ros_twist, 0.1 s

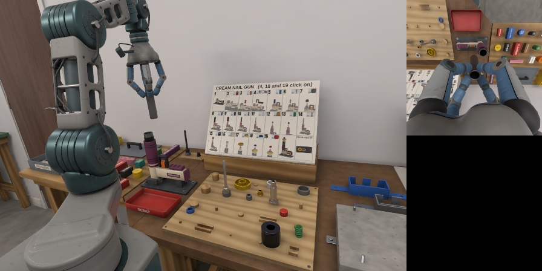R 543 126 352, 0 -1 -100, 77 63 0, 22, tips 0 -20 157, 21 0 157, 0 22 158, -21 0 157. Base. Camera -156 -351 446, 88 37 -31, 35 -93 -11

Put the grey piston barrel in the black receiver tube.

twist: {linear: {x: -0.008, y: 0.095, z: -0.032}, angular: {x: 0.00, y: 0.00, z: 0.00}}
gripper: {position: 0.007}
thumb: {thumb_x: 0.000, thumb_y: 0.000, thumb_z: 0.000}
index: {index_x: 0.000, index_y: 0.000, index_z: 0.000}
middle: {middle_x: 0.000, middle_y: 0.000, middle_z: 0.000}
ring: {ring_x: 0.000, ring_y: 0.000, ring_z: 0.000}
cmd_vel: {linear: {x: 0.000, y: 0.000}, angular: {z: 0.00}}
